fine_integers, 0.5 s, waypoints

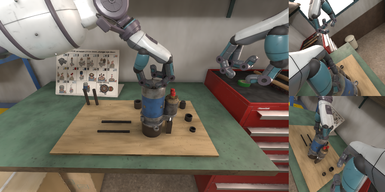R 569 -240 298, 0 0 -100, 85 53 0, 12, tips 24 36 134, 26 81 136, 9 54 93. L 632 -22 242, 2 0 -100, -1 100 0, 0, tips 24 -45 133, 27 -70 136, 9 -54 84. Base. Camera 258 2 434, 86 2 -52, 2 -100 0
56907,-24003,29764,15161,27484,13,1171,2425,3555,13352,2600,8126,13570,882,5406,9292,63237,-2226,24219,-199,31257,28,0,2447,-4530,13264,2714,-6952,13577,896,-5418,8383,0,0,0

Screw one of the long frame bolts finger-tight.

56863,-24021,29808,15159,27489,29,1195,2431,3505,13330,2600,8131,13566,884,5408,9303,63060,-2342,24046,9418,29913,9,0,2429,-5000,13003,2817,-6275,13238,898,-5523,7898,-11,-2,2
